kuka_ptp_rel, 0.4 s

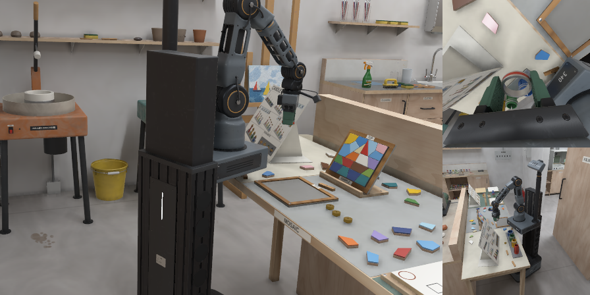R joints 14 0 137 0 44 49, 342 -69 1051, -1 0 -100, -89 -47 1, 47. Torso joints 583. Base. Camera -1174 -1083 1426, 72 64 -27, 67 -74 5

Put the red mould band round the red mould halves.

PTP_REL {A1 -20.97, A2 1.31, A3 -1.46, A4 -0.08, A5 -0.17, A6 23.41}
GRIP(36.0)
